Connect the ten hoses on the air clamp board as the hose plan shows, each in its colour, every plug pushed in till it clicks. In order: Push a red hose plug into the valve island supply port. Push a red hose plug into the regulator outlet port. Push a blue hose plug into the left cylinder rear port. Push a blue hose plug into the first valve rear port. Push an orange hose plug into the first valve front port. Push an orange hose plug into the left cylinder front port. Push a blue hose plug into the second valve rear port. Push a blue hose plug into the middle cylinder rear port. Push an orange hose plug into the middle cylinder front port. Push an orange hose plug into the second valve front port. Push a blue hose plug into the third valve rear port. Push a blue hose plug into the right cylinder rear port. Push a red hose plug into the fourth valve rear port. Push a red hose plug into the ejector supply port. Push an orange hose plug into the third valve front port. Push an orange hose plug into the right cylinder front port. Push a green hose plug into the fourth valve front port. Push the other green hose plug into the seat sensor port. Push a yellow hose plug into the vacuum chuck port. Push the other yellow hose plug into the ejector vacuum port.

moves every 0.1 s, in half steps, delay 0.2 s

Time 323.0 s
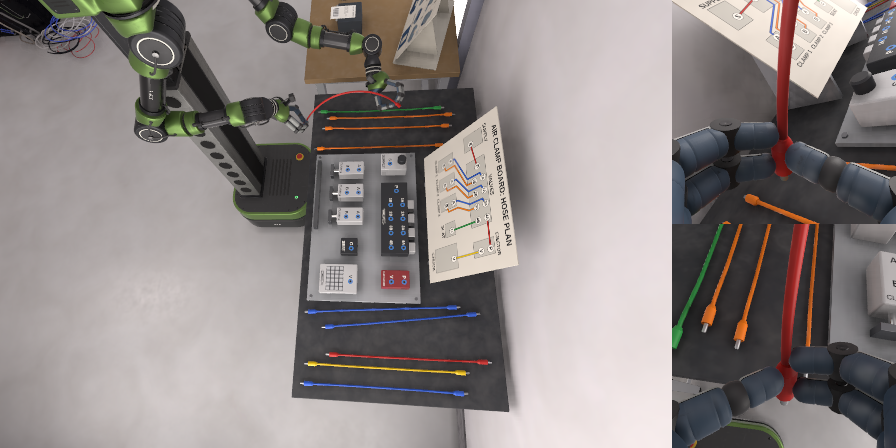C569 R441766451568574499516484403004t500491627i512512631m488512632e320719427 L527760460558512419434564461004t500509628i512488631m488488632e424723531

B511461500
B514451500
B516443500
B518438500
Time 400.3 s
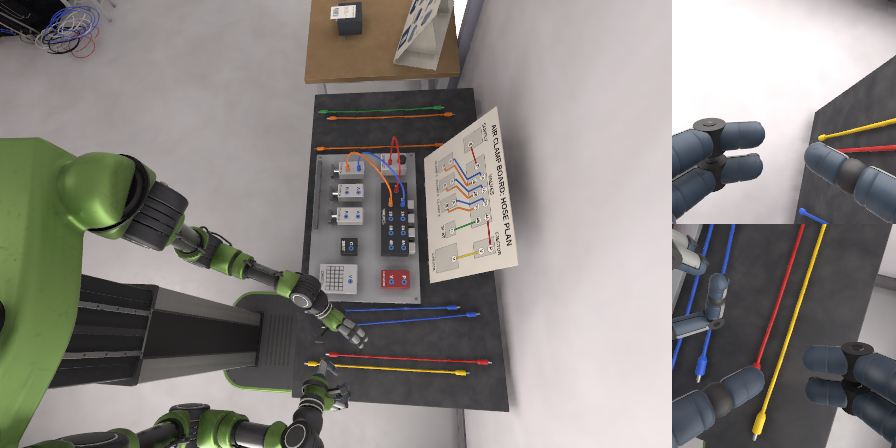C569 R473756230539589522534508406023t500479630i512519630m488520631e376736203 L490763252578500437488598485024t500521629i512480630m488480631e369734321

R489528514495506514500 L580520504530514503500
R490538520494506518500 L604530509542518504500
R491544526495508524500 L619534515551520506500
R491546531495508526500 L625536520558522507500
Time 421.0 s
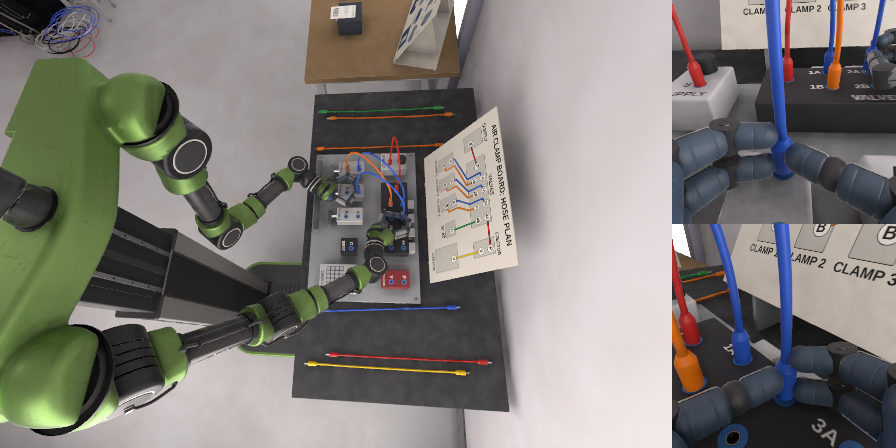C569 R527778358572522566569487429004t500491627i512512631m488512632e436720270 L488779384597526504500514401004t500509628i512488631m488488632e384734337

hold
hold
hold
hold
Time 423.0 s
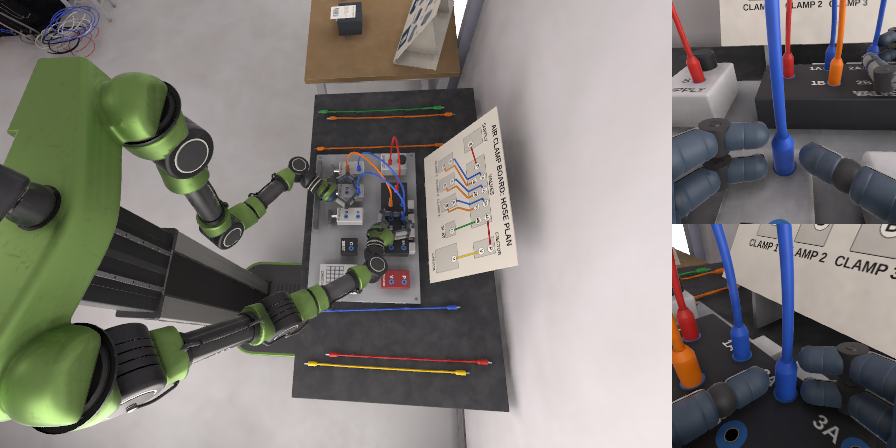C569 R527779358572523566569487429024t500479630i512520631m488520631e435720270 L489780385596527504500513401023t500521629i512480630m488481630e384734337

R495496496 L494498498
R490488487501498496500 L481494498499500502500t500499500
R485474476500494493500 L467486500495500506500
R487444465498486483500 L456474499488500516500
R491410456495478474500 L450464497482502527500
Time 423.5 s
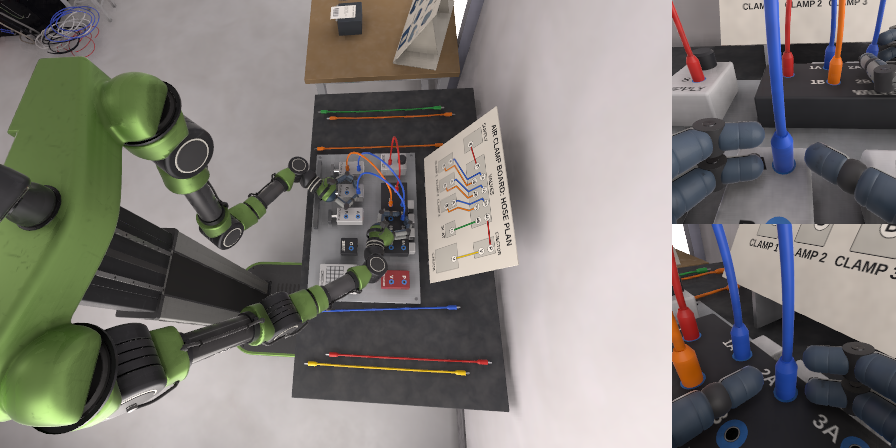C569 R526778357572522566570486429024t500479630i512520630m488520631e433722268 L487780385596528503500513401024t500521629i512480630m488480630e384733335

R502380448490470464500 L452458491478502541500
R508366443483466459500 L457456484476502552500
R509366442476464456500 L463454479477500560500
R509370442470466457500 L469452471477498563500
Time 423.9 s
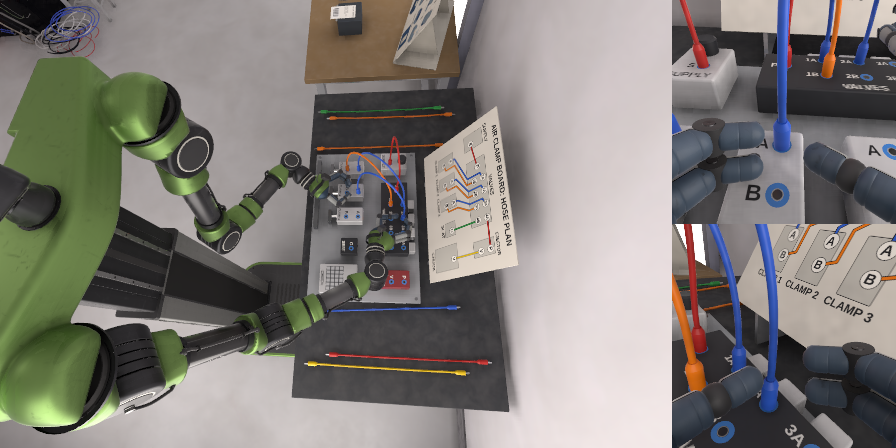C569 R525762350565514575575471441024t500479630i512520630m488520631e428727261 L479774384589545499498502400023t500521629i512480630m488480630e383733331

R505378441468468460500 L474448465484496563500
R502384441465472463500 L478444456488494561500
R497388442463474466500 L484436445493492558500
R491392446460478467500 L490430434496490555500
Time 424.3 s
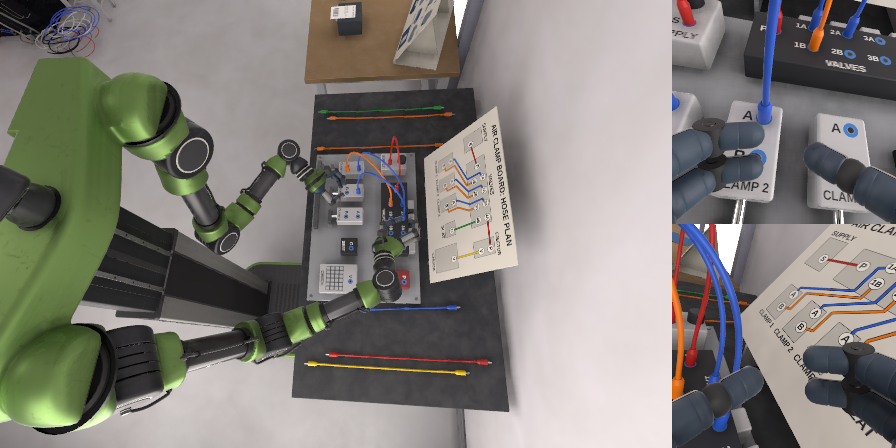C569 R527744342554513583575449459024t500479630i512520630m488520631e429727257 L475768379572570494500492400023t500521629i512480630m488480630e381733333

R484394452461482472500 L495422421500490546500
R479400459463486476500 L501420410502492537500
R476414472469488481500 L502428408501494526500
R476432482477492485500 L502440418499496517500
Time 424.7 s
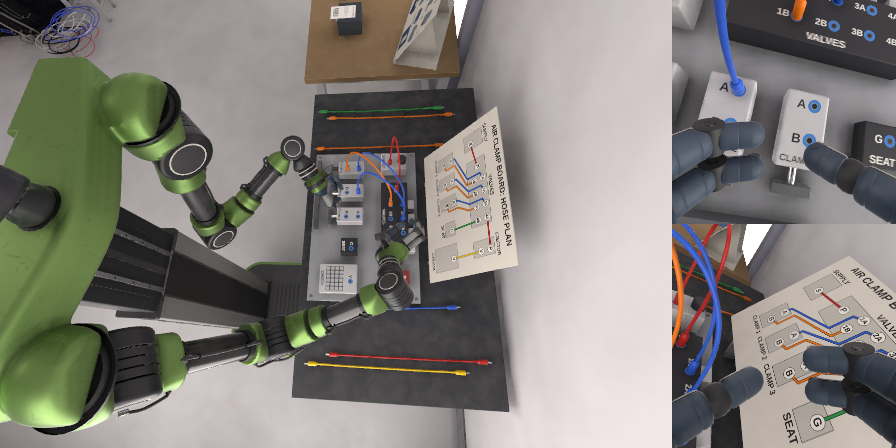C569 R525728334548522585569430480024t500479630i512520630m488520631e432726256 L473758369549587496508491401023t500521629i512480630m488480630e378733339

R480456493484494491500 L500460444
L499478469
L498492489
hold
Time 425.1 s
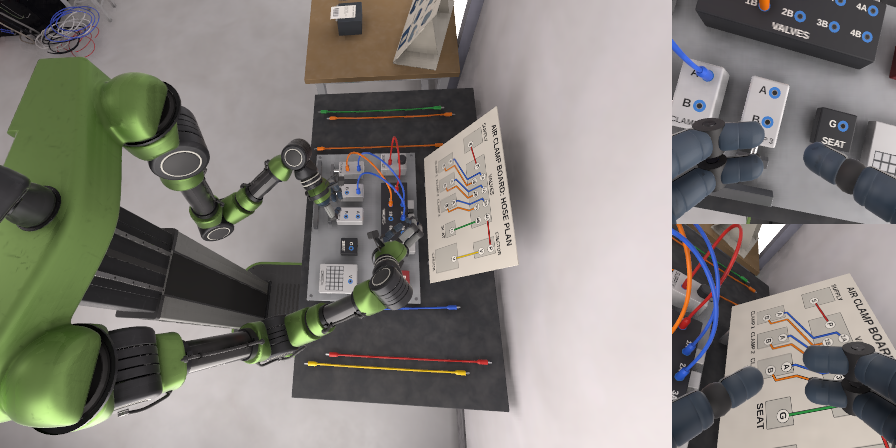C569 R522718331546530584563423493024t500479630i512520630m488520631e434724257 L473749357540592498511493401023t500521629i512480630m488480630e377733344

R498498499
hold
hold
hold
B500503500
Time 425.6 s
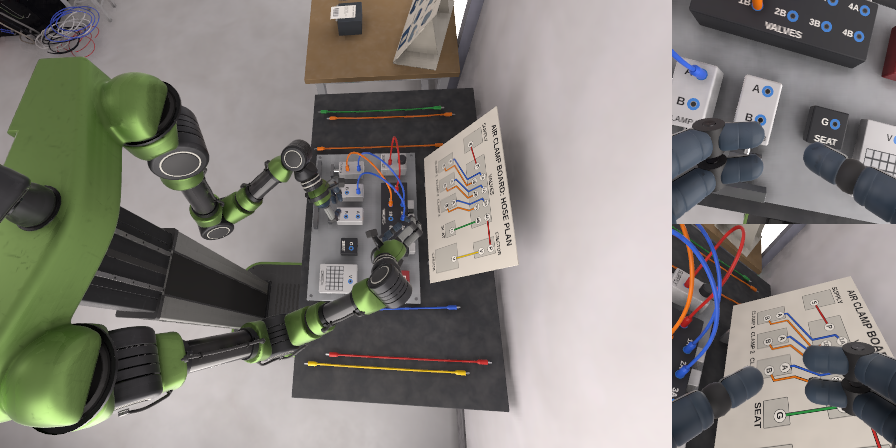C569 R522717331546530584563423494024t500479630i512520630m488520631e434724257 L474749356540592497511492401023t500521629i512480630m488480630e377733344

B500509500
B499516500
B499523500
B499530500
B499536500
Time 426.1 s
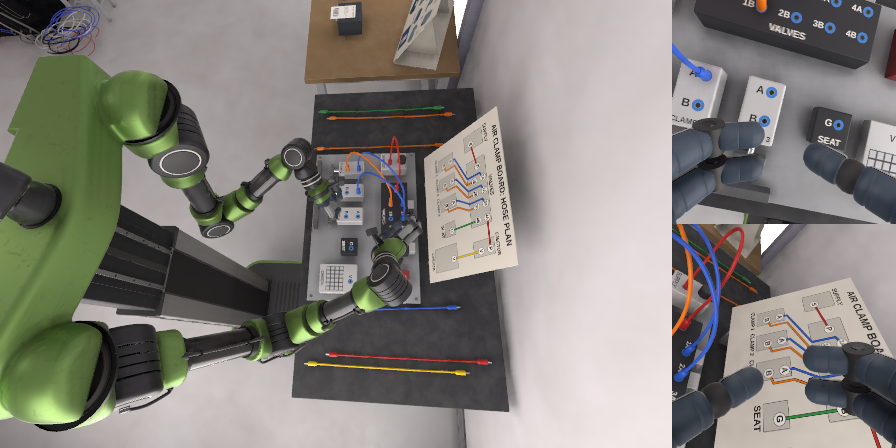C569 R522717334546530584563423493024t500479630i512520630m488520631e434724263 L474748360540592498511493401023t500521629i512480630m488480630e377733350

B498542500
B497547500
B497552500
B498557500
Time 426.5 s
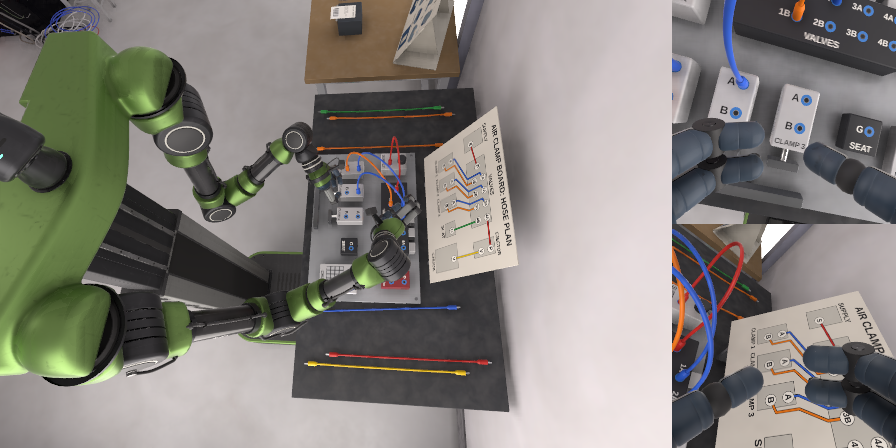C569 R522717350546530584563423493024t500479630i512520630m488520631e434724280 L474749376540592497511492401023t500521629i512480630m488480630e377733366

B498561500
B497564501
B497567501
B497570500
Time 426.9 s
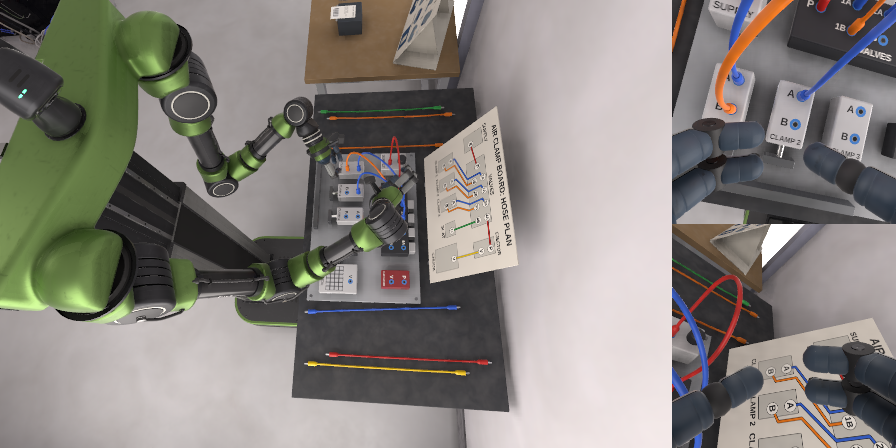C569 R522717374546530584563423493024t500479630i512520630m488520631e434724304 L474749400540592497511492401023t500521629i512480630m488480630e377733391

B497571500
B497572500
B497572500
B497572500
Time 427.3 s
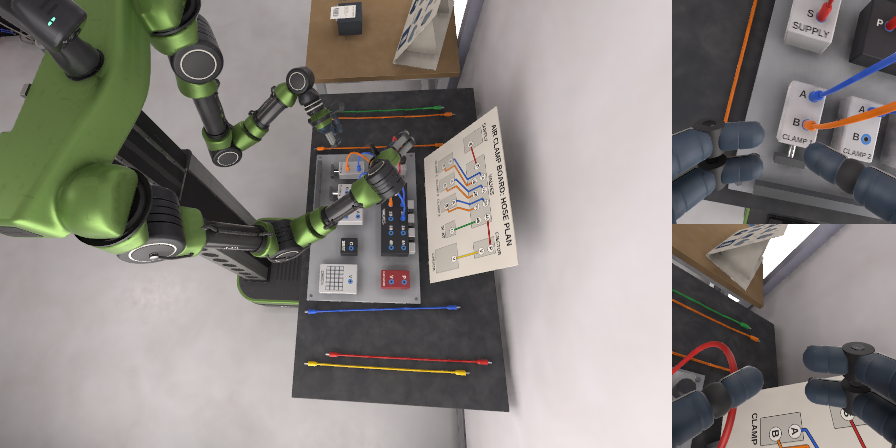C569 R522717407545530584563423494024t500479630i512520630m488520631e435724333 L474749432540592497511492401023t500521629i512480630m488480630e377733420

B497570500
B497568500
B497566500
B497563501
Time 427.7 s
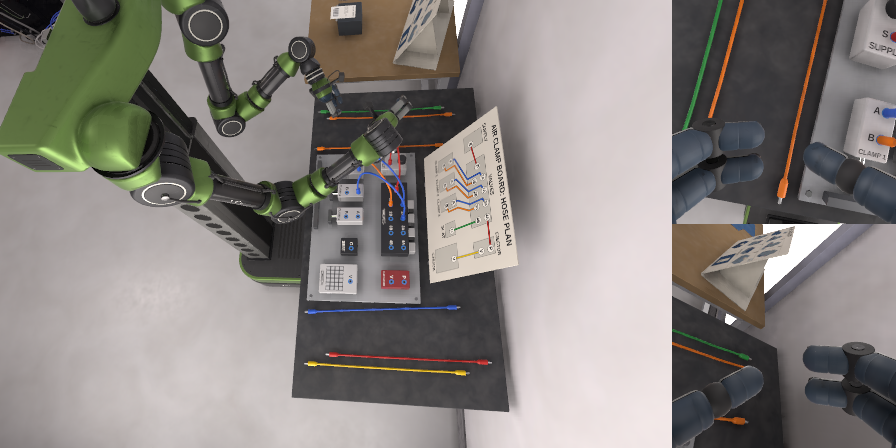C569 R523717432546530584563423494024t500479630i512520630m488520631e435724362 L475749458540592497511492401023t500521629i512480630m488480630e378733449

B497560500
B498555500
B498551500
B498545501
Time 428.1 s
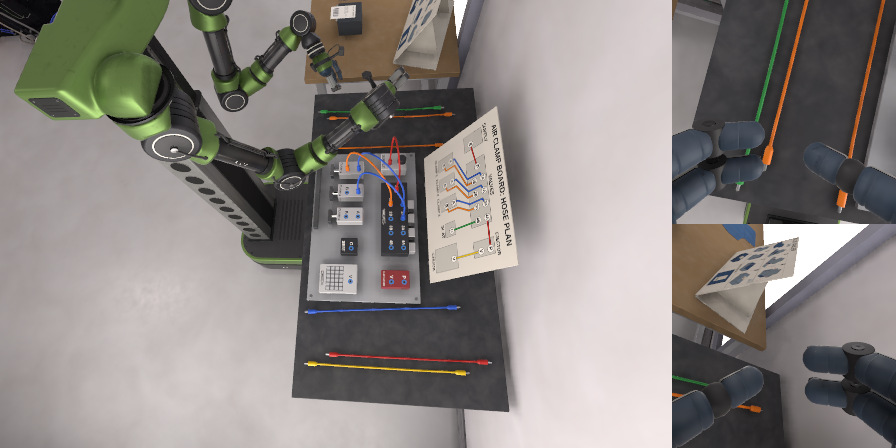C569 R523717461545530584563423494024t500479630i512520630m488520631e435724387 L475749487540592497511492401023t500521629i512480630m488480630e378733474

B498539500
B499533500
B499527500
B499521500
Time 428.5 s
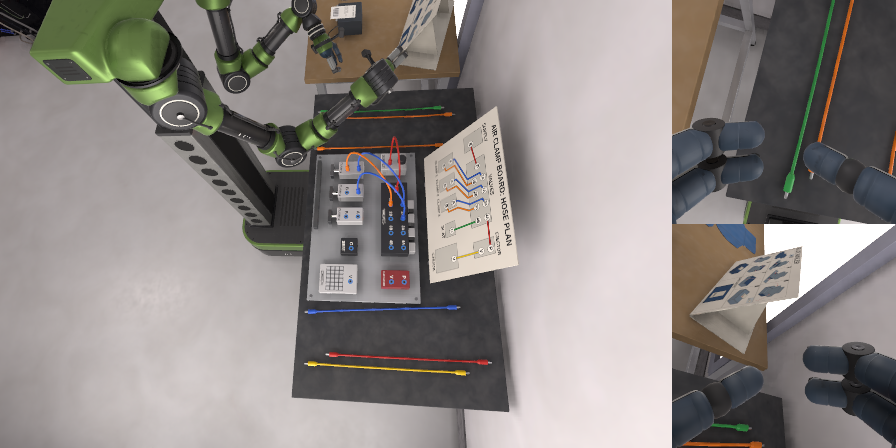C569 R523717478545530584563423494024t500479630i512520630m488520631e435724404 L475749503540592497511492401023t500521629i512480630m488480630e378733490

B499514500
B500507500
hold
hold
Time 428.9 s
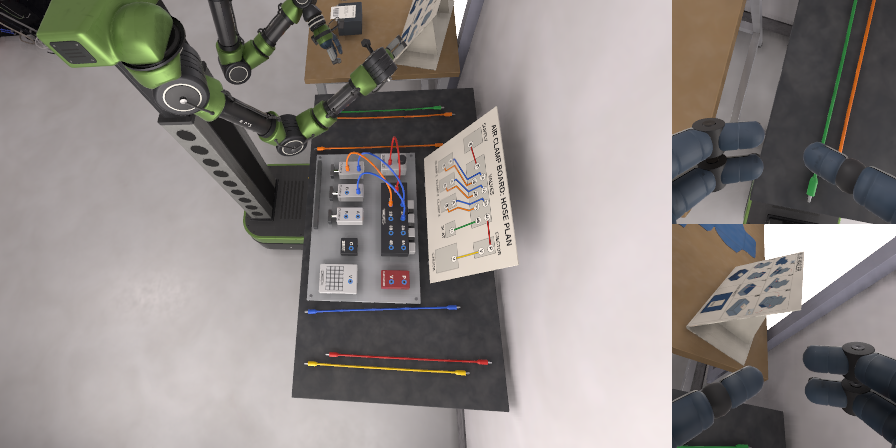C569 R523717484545531584563423494024t500479630i512520630m488520631e435724410 L475749510540592497511492401023t500521629i512480630m488480630e378733497

hold
hold
hold
R504514491491496496500 L491508486501502506500
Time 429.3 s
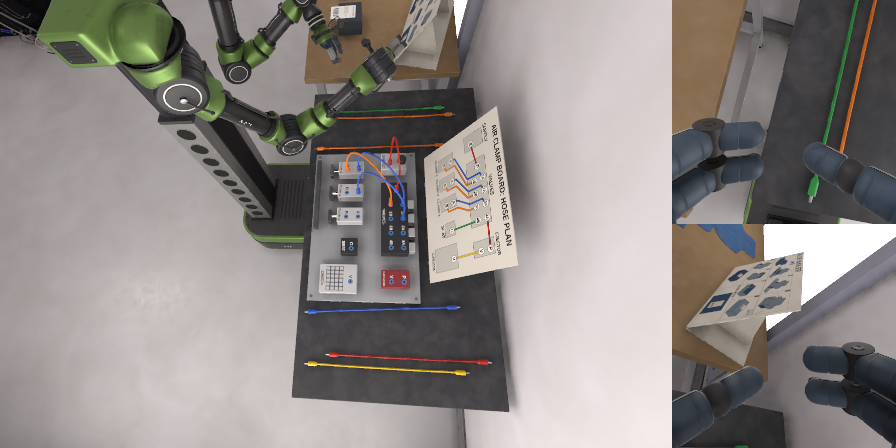C569 R523717483545530584563423494024t500479630i512520630m488520631e435724410 L475749509540592497511492401023t500521629i512480630m488480630e378733497

R514532475480490490500 L487518465502504514500
R527554458468484483500 L482532438503506522500
R537570445457480477500 L482544421503510530500
R545582434448480473500 L483554407502512534500
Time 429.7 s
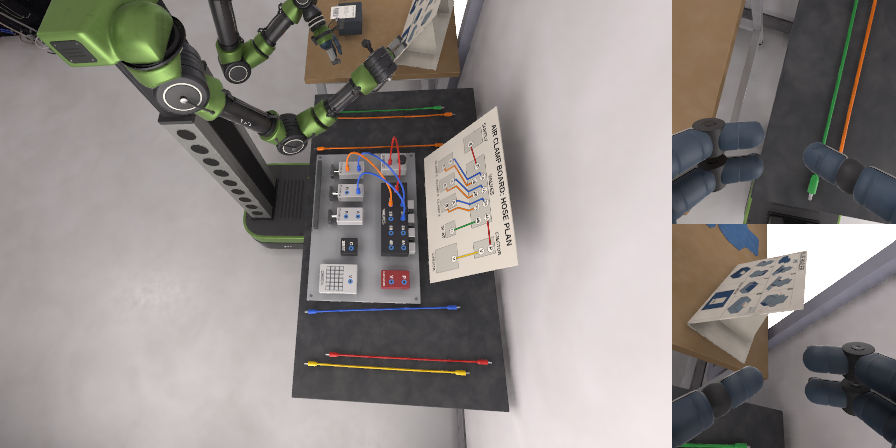C569 R524720482544534583561421500024t500479630i512520630m488520631e437724410 L474750507536593497510493401023t500521629i512480630m488480630e377733498

R549590426440478469500 L485560398502512537500
R546592420437478470500 L484560392502514537500
R544590416433476472500 L482560388500514536500
R540584412434476475500 L479558386502514534500
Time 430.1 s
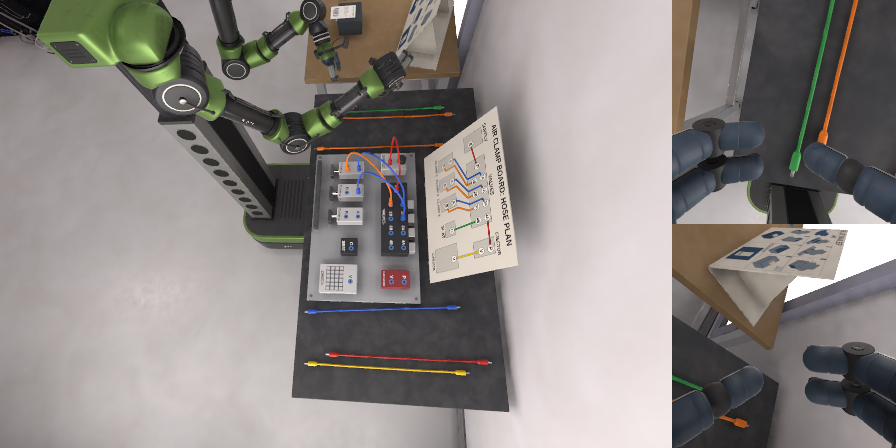C569 R533736470541552575545417533024t500479630i512520630m488520631e440722410 L471760490516599498504497400023t500521629i512480630m488480630e380734504

R535580408433476476500 L476558386502512534500
R530574405432474481500 L472554388503512532500
R526568404431472482500 L467552389504512531500
R524560403430472487500 L463550391505512529500
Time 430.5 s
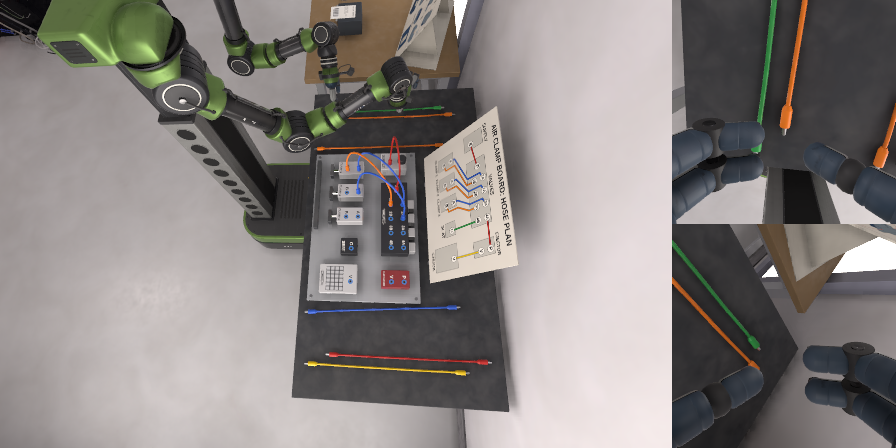C569 R539750455539571559527430566024t500479630i512520630m488520631e442721410 L467770472496600499498499400023t500521629i512480630m488480630e387735508

R518554403430472489500 L459548393505512529500
R516546404430472492500 L453548396507510528500
R513542404432470493500 L451548400507510528500
R510534414440472497500 L451544412507508523500
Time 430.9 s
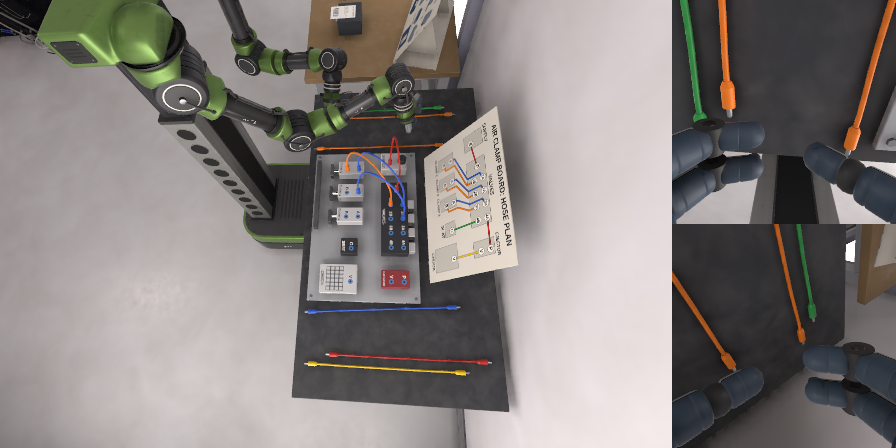C569 R542758441537585539513454588024t500479630i512520630m488520631e443720411 L462777458482598503492502400023t500521629i512480630m488480630e396736507

R507530428447476500500 L456542426505508519500
R504528445460484500500 L464538445503506515500
R502524464470488500500 L474534462503504510500
R499518479 L483524479
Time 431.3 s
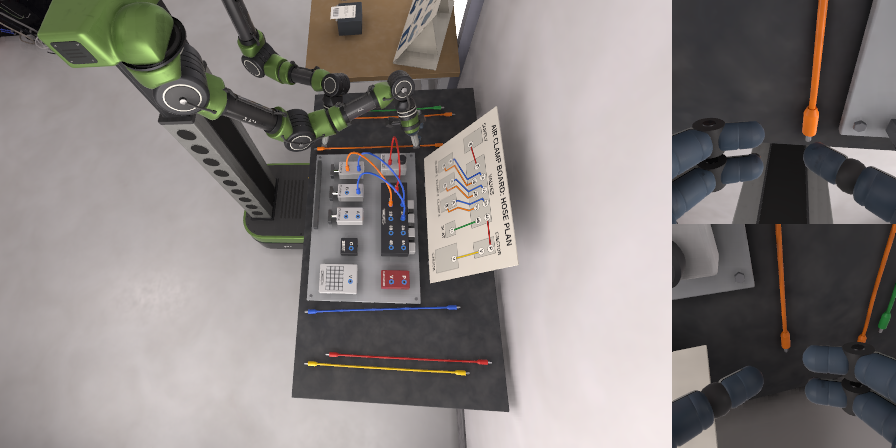C569 R544765428534593515498485599024t500479630i512520630m488520631e443720411 L454784444470595509487505401023t500521629i512480630m488480630e401736503

L490512490500500503500
hold
hold
hold
